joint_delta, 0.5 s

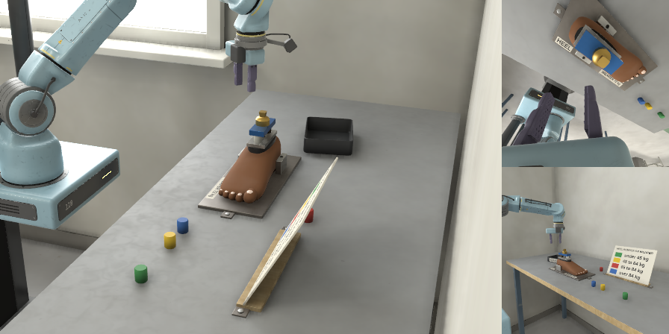R joints -52 43 -72 85 11 98 79, 576 107 201, 0 0 -100, 76 -65 0, 46. Torso joints 431. Camera 1025 -1303 667, -27 87 -41, 95 31 2

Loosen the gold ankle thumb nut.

R564593443415553601744500
